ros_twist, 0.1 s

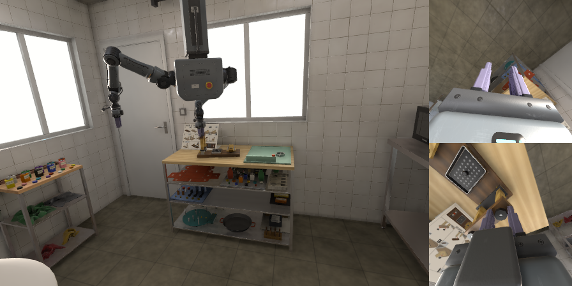R 392 -42 224, 0 0 -100, -63 78 0, 32. L 169 619 416, 0 0 -100, 100 0 0, 40. Base. Camera -1606 239 655, 95 -19 -25, -21 -97 -7

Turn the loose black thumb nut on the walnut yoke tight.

right_twist: {linear: {x: -0.002, y: -0.004, z: -0.002}, angular: {x: -0.01, y: 0.00, z: 2.08}}
right_gripper: {position: 0.032}
left_twist: {linear: {x: 0.000, y: 0.000, z: 0.000}, angular: {x: 0.00, y: 0.00, z: 0.00}}
left_gripper: {position: 0.040}
cmd_vel: {linear: {x: 0.000, y: 0.000}, angular: {z: 0.00}}
